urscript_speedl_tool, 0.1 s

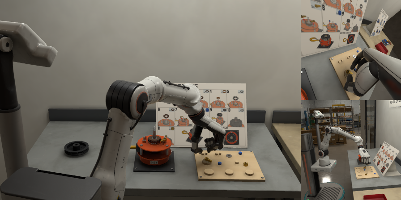R 223 773 1382, -9 99 -11, 89 13 44, 11, tips 25 44 155, 25 90 156, 9 61 106, -14 57 94, -30 56 84. Base. Camera 1648, 0 36 93, 100 0 0

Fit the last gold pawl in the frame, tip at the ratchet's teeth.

speedl(in_tool([-0.002, -0.010, 0.002, -0.32, 0.20, 0.58]), a=5)
rq_move(236)
set_thumb([0.000, 0.000, 0.000])
set_index([0.000, 0.000, 0.000])
set_middle([0.000, 0.000, 0.000])
set_ring([0.000, 0.000, 0.000])
set_little([0.000, 0.000, 0.000])
set_base([0.000, 0.000, 0.00])
